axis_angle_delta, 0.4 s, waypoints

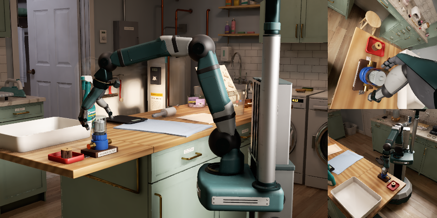R 536 -116 128, -24 -33 -91, 88 31 -35, 83, tips 15 -3 124, 22 96 125, 4 96 125. Base. Camera 187 1521 425, 6 -99 -15, -100 -6 0

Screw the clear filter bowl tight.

position: -0.1 0.1 -0.2; rotation: -0.13 0.37 0.92 41.4; thumb: 0.0 0.0 0.0; index: 0.0 0.0 0.0; middle: 0.0 0.0 0.0
base: 0.0 0.0 0.0
